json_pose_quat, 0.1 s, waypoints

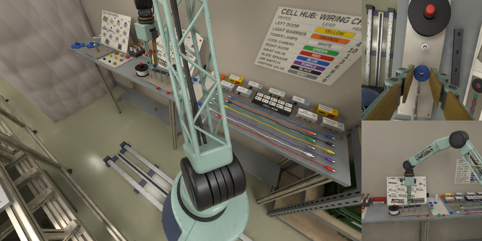R 708 -470 138, 0 0 -100, 1 -100 0, 35. Base. Camera 25 148 612, 37 -51 -77, -81 -59 0
{"arm": {"position": [0.708, -0.470, 0.138], "rotation": [0.002, 1.000, 0.007, -0.001], "gripper": 0.035}, "base": [0.000, 0.000, 0.000]}

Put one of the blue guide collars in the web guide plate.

{"arm": {"position": [0.708, -0.469, 0.138], "rotation": [0.003, 1.000, 0.007, -0.002], "gripper": 0.024}, "base": [0.001, 0.000, 0.000]}
